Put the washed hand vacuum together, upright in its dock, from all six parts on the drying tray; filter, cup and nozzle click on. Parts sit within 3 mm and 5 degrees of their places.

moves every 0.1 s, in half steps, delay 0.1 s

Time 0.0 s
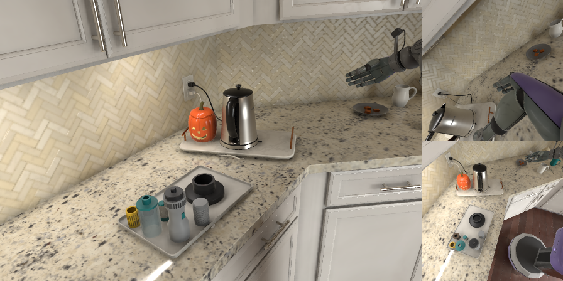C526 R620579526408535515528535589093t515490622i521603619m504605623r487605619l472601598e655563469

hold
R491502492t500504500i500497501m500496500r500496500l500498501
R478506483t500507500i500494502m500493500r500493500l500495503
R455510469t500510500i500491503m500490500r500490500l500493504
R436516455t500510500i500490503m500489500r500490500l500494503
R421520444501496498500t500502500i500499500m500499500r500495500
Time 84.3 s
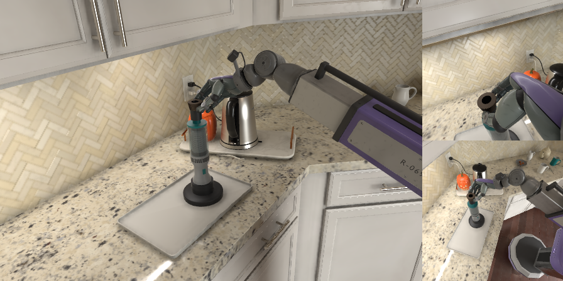C526 R488577466427562472465500594029t516524622i521569623m504566623r488561620l473562608e554557438

R503510500t503531488i500480495m500491497
R500514500t504539482i499475493m500488496
R500516500
R502516501i499474492m500487495
R502522501
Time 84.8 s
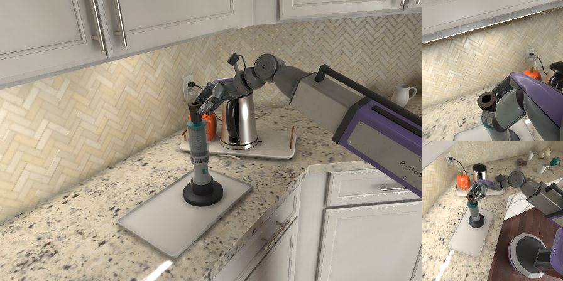C526 R489579466426562473465499594027t517526621i521570623m504565623r488561620l473562608e554559438

R500526500t502537482
R498528499
Rt502538482i497475493
hold
R496516502
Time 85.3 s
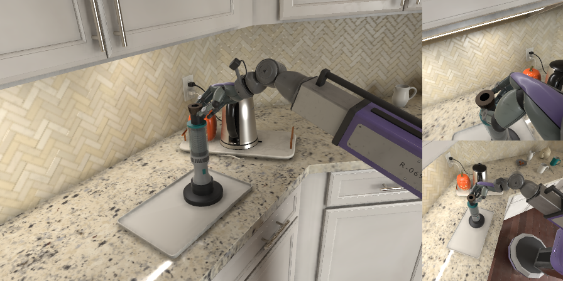C526 R489581465426562473465499594025t521527621i524569623m503564622r488561620l473562608e555562437

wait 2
R496510502t498530487i497479494m501491497
R496504502t497525491i497483496m501493498
R496502502t497521493i497485496m501494498
R499498502t496518495i498487498m501495499
R500490500t497516495i499489498
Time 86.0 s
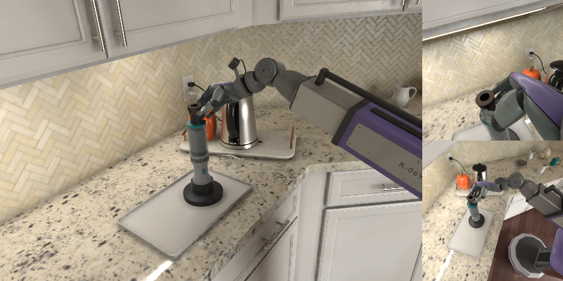C526 R489581466426562473465499594026t520526621i522569623m504564622r488561620l473562608e554561437

R500482500t497515496i499490498m500496499
Rt499514496
R503488500t501513496i499491498
hold
Rt502513497i500492499
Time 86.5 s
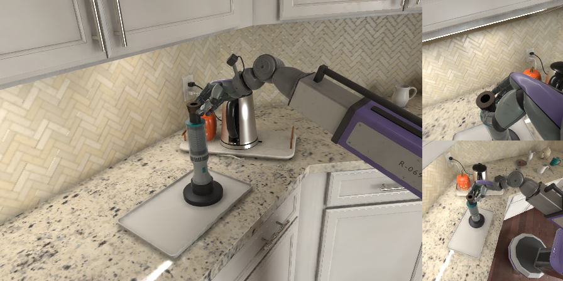C526 R488579466427562472465500594027t517525622i521570623m503565623r488561620l473562608e554559438

Rt502512497
Rm501496499
R506496500
R506500500t502512497
R506504500
R504508498
R504508498
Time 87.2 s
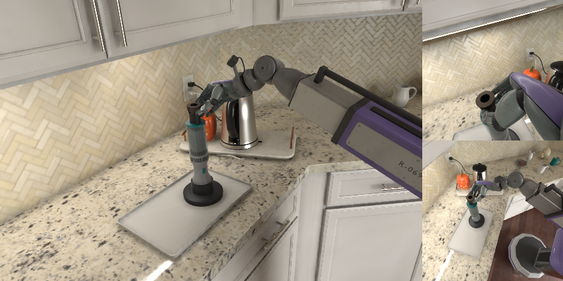C526 R488580466427562472465500594028t518525622i522570623m503566623r488561620l473562608e554560438

hold
R502504501
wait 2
R503502500t500509498i499494499m500497499
Rt500503500i500498500m500499500
R504502501t500499500i500501500m500501500
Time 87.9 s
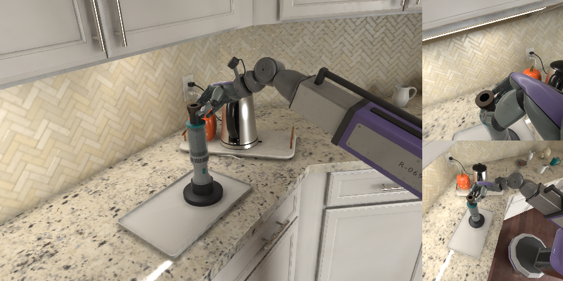C526 R489581466426562473465500594027t520525622i522570623m504565623r488561620l473562608e554561438

Rr500501500l500501500
Rt500499500i500501500m500501500r500502500l500502500
R507500501i500501500m500502500
R517498507t500497500i500503500m500504500r500505500l500504500
R531498516t498494500i500506500m500510500r500510500l501507500
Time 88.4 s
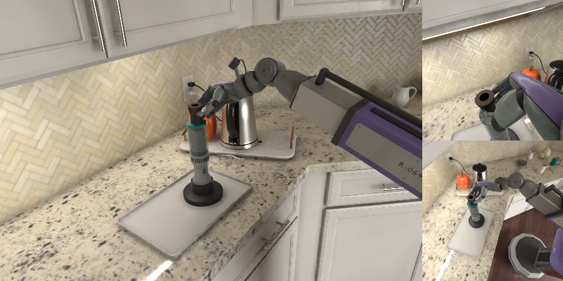C526 R489581466427562473465500594031t520523622i522572624m504567623r488562619l473564608e555561438

R549498532t496491500i499508500m500512500r500511500l500512499
R561498546t496490500i499509500m500512500r500513500l500515498
R561498551t497489500i499509500m500511500r500514500l500516497
R553498549t498489500i500510499m500510500r500516500
R539498537t499489500i500510499m500511500r500515500l500509497
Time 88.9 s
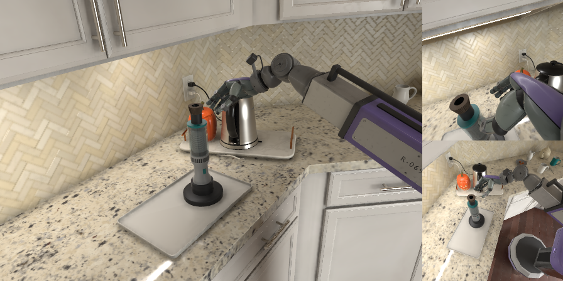C526 R502581476427562472465500594059t516510622i521584623m504584623r488581620l473583606e565561445

R530498524t500491500i500509499m500510500r500512500l500508497
R515498510i500506499l499508497
R507498504t500498499
hold
hold
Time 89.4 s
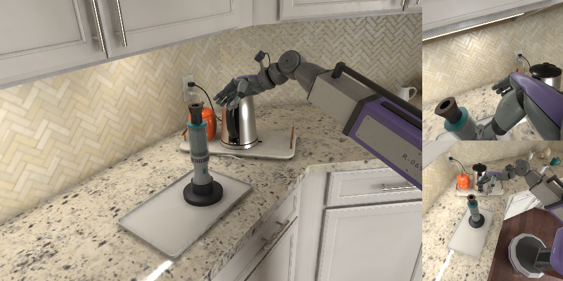C526 R507581481427562472465500594080t515500622i521595622m503595623r488595620l472594602e569561450

R501498498
hold
hold
hold
hold
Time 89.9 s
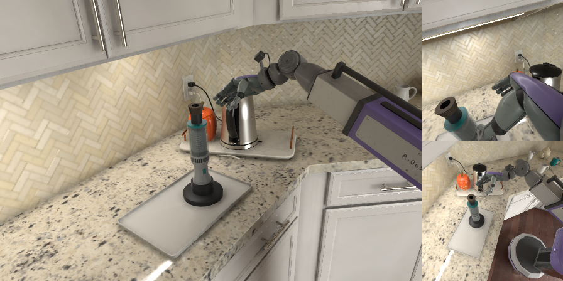C526 R507581481427562473465500594080t515500622i521595622m503595623r488595620l472595602e569561450

hold
hold
hold
hold
hold
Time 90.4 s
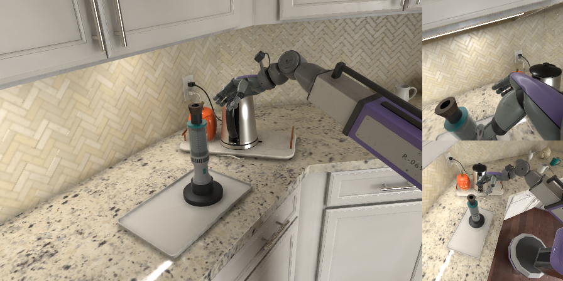C526 R507581481427562473465500594080t515500622i521595622m503595623r488595620l472595602e569561450

done
